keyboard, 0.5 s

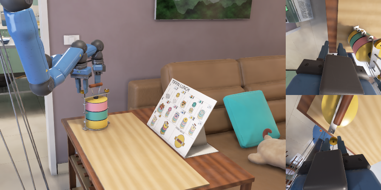R -292 499 1596, 3 100 8, 97 -1 -24, 27. L -248 535 1839, -1 100 0, 22 0 -97, 32. Base. Camera 1539, 1 31 95, 100 -3 0

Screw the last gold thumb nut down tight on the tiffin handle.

R> d6 f7 w24 k4 j1 x10
